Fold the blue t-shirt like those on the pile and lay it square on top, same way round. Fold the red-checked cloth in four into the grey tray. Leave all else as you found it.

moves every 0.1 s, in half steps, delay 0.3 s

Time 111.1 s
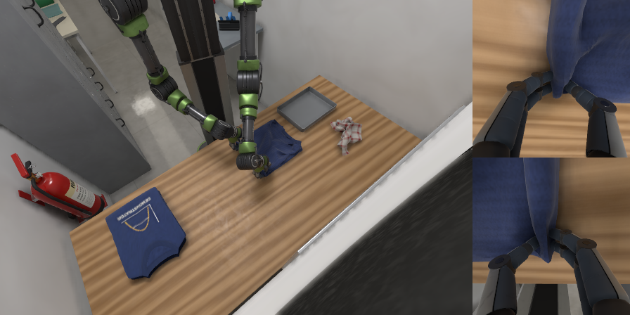C558 R480758424505600503419506442011t500476645i512504647m488503648e397676460 L510759380505600504579494561012t500526645i512496647m488497647e499663442

Lt500475489
hold
hold
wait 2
R500496503498500503500 L504494505498502503500
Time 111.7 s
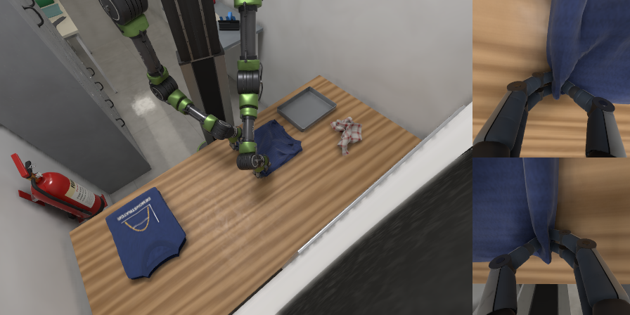C558 R480759424505600503419506442005t500480644i512502645m488502647e397676460 L510759380505600504579494562005t500521643i512498646m488499646e499663443

R502488504495498506500 L505486506496502505500
R502478504494498508500 L507478508494502508500
R504472505493498510500 L508470506491500509500
R502468507493500512500 L509466509491500509500
R504466505493500512500 L509462509493502510500
R502464504492500511500t500527487 L509462509492502511500
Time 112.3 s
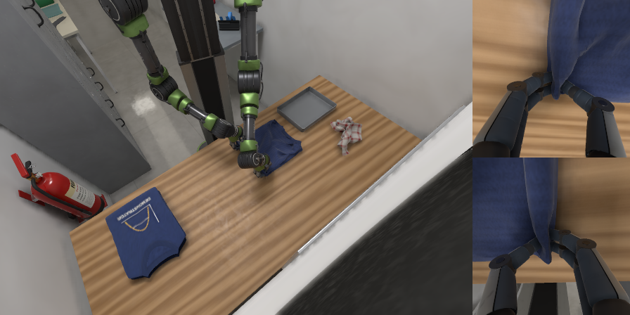C558 R480757424503600502419503441005t500480644i512502645m488502647e397676460 L511757380502600502579497561004t500520643i512498646m488499646e500665446

R503462502492498511500 L508460506492502511500
R502460501491498513500 L510458507492502511500
R502458501491498513500 L511456505489500512500
R502456501488494513500 L511454505488496513500
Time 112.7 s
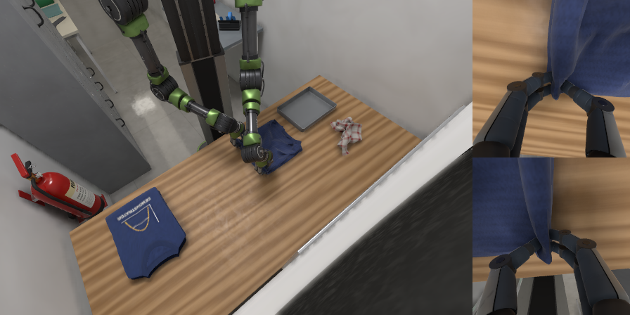C558 R481752425496600498420496441005t500480644i512502645m488502647e397676460 L512752381497600498579504561004t500520643i512498646m488499646e501669454

R503454500487490515500 L511454505485492514500
R501452496484488515500 L512452504484488515500
R500452490483486517500 L516452502481486516500
R499452484480484517500 L518450499481484516500
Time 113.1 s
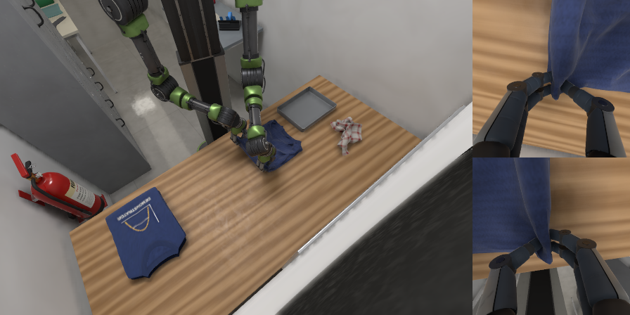C558 R481745424489599492421487440005t500480644i512502646m488502647e398676459 L513745382490599492579513560004t500520643i512498646m488499646e503671461

R499450477480482517500 L520450497480482517500
R498448472480480517500 L522448494480480517500
R496446465479480519500 L524448490480480517500
R495446459479480519500 L525446489480480517500
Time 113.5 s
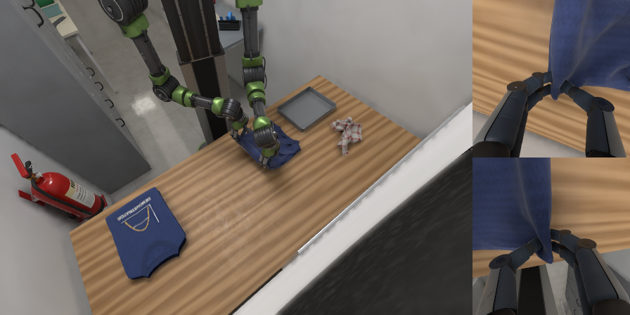C558 R481737423481596481428474436005t500480643i512502646m488502647e400676458 L516737381482597481573526564004t500519642i512498646m488498646e504673467

R496446455479480519500t500526488 L527446487479480519500
R495446452479480519500 L527446487477480518500
R495446449477480521500 L526446484477480518500
R495444446477478521500 L523446485476478519500
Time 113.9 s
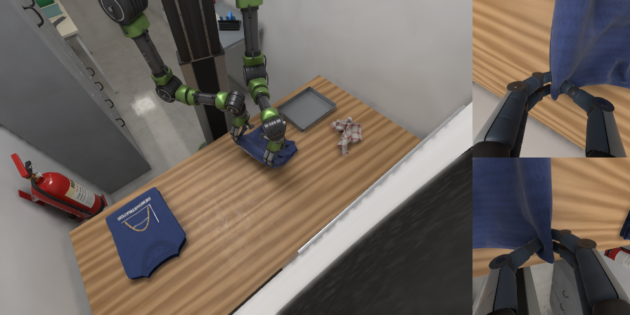C558 R480729417475591468439459432005t500481643i512503646m488502647e404676457 L520729380476592468562540568004t500519642i512498646m488498646e506674470

R494444444476478519500 L522446484476478519500
R494444444477478518500 L518444486477478518500
R494446444478476516500 L515444486478476516500
R492446442479474512500 L512444487479474512500
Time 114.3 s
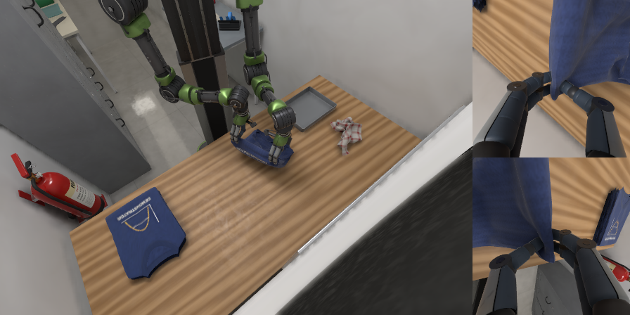C558 R480720408470583454452445432005t500481643i512503646m488503647e409675455 L524720377471584454549555568004t500519642i512498646m488498646e507674473

R492446440480470507500m500475485 L509444487480470507500
R490444436481468506500 L505444486482468504500
R488444432482466504500 L502444487482466504500
R488444429482466504500 L502446487482466504500
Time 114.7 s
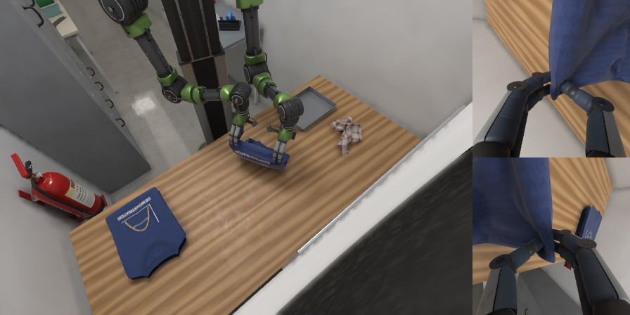C558 R479711398470574440466433434004t500481643i512503646m488503647e412674453 L527711374471574440534567566003t500519642i512498646m488498646e508675475

R488446425482466504500 L502446487482466504500
R489446423482466504500 L501446486483466503500
R489446420482466501500 L499446484483468503500
R489448420482468501500 L499448484483468503500
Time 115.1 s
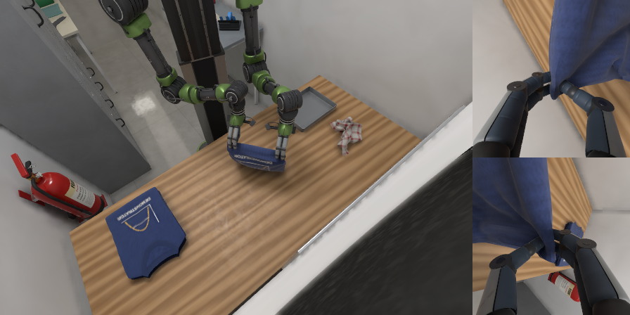C558 R478702386480567428480426436004t500482643i512503646m488503648e411675453 L528702371481567428520574564003t500519642i512498646m488498646e507675478

R490448419482468501500 L499448484483468503500
R492450420483468503500 L496450485483468503500
R492450422483468503500 L497450483483468503500
R494452424483468503500 L497452483483468503500
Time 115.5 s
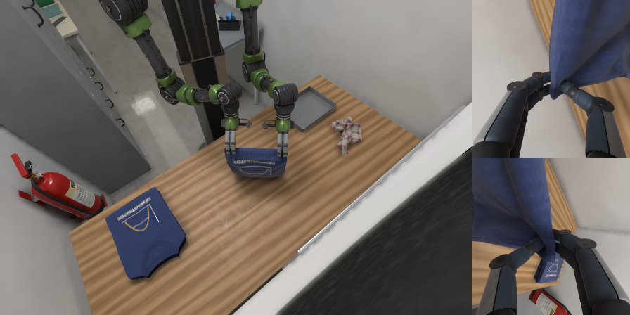C558 R477693373494559420493419441004t500482643i512503646m488503648e410675451 L529693368495559420508580559003t500519642i512498646m488498646e506675480

R494454426483470503500 L497454483484470501500
R496454428484472501500 L496454482486472499500
R496456430487474498500 L494456481487474498500
R496456430490474497500 L493458480488474496500
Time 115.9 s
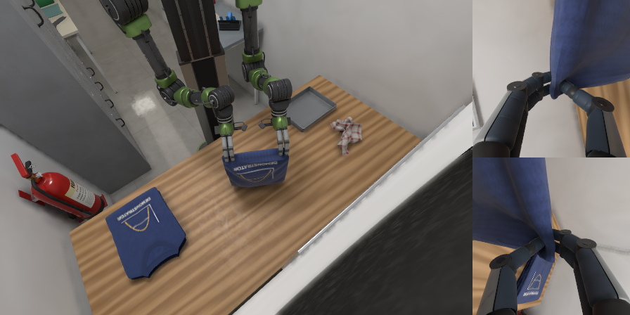C558 R476685359509552415504414448004t500482643i512503646m488503648e410674449 L529685365509552415496585552003t500519642i512498646m488498646e505675480

R498460432490476497500 L491458479490476497500
R498460434490476497500 L488460476491476496500
R500462436491478496500 L486460475491478496500
R500462438491478496500 L486464475491478496500
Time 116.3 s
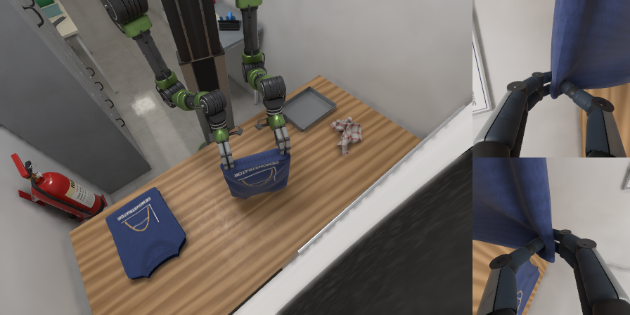C558 R476678347522545414511411456004t500482643i512503646m488503648e411673444 L529678361523545414490589544003t500519642i512498646m488498646e504675478

R499464440491480496500 L486464475491478496500
R500466443491480496500 L486466475492480497500
R501468444492480497500 L485468477492480497500
R502470447492482497500 L485470477492482497500
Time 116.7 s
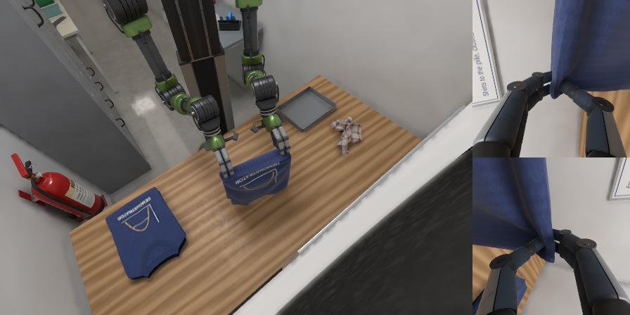C558 R477672336534540415515408462004t500482643i512503646m488503648e413672438 L528672357535540415486591538003t500519642i512498646m488498646e504674473

R502470450492482497500 L485472477492482497500
R503472452492484497500 L485472477492484497500
R503474455492484497500 L485474479492484497500
R502476460494486498500 L487476481494486498500
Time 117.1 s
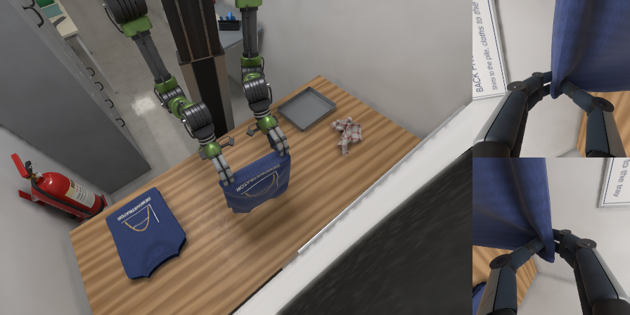C558 R477667327544536418517407468004t500482642i512503646m488503648e414670432 L526667353545536418484593532003t500519642i512498646m488498646e502673468

R503480465494488498500 L487480483494488498500
R502484477496492499500 L491484489496492499500
R501490488
hold
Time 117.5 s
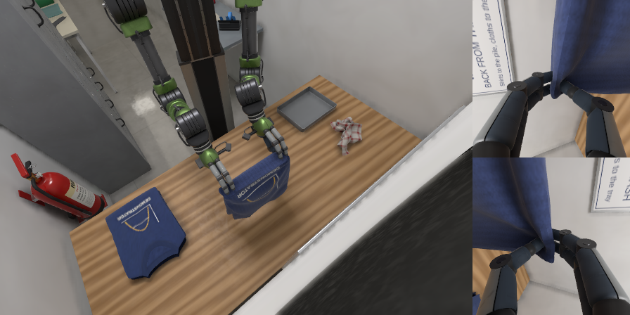C558 R478663319552532421518405473003t500482642i512503646m488503648e415667426 L523663349553532421483595527003t500518642i512498646m488498646e501672462

hold
hold
hold
hold
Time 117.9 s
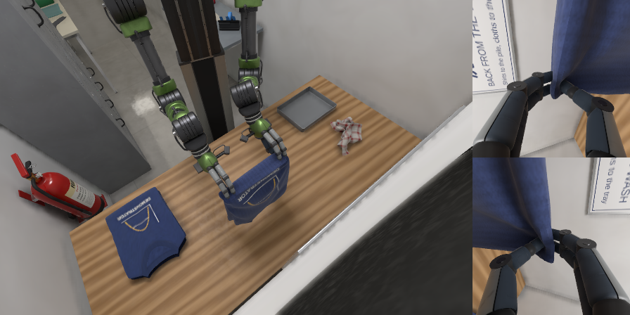C558 R479661315555530422518405475003t500482642i512503646m488503648e415666423 L522661347556531423482595525003t500518642i512498646m488498646e500671460

L500498503
hold
L499498504500498500500
hold
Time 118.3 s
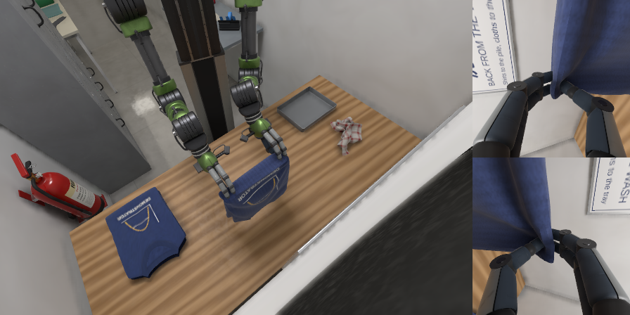C558 R479661315555530422518405475003t500482642i512503646m488503648e415666423 L522661347556531423482595525003t500518642i512498646m488498646e500671460

hold
hold
hold
hold
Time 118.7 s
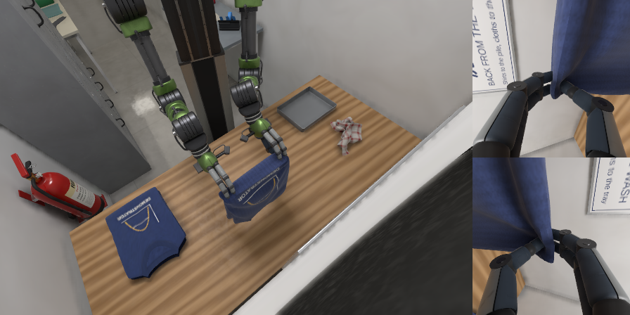C558 R479661315555530422518405475003t500482642i512503646m488503648e415666423 L523661347556531423482595525003t500518642i512498646m488498646e500671460

hold
hold
hold
hold
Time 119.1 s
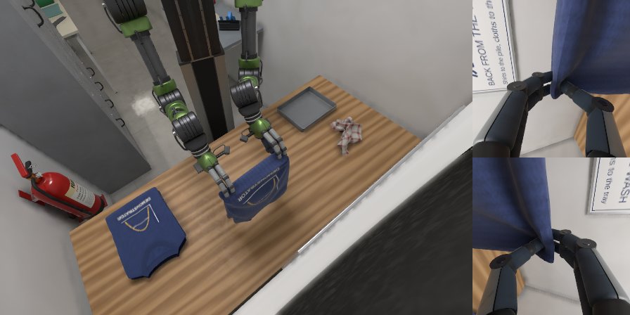C558 R479661315555530422518405475003t500482642i512503646m488503648e415666423 L522661347556531423482595525003t500518642i512498646m488498646e500671460

hold
B500495500
B500487500
B501479501
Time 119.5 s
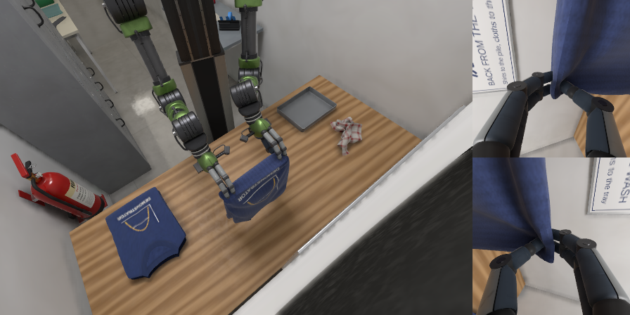C558 R479661315555530422518405475003t500482642i512503646m488503648e415666423 L522661347556531423482595525003t500518642i512498646m488498646e500671460

B501471501
B501464500
B501457500
B502452501
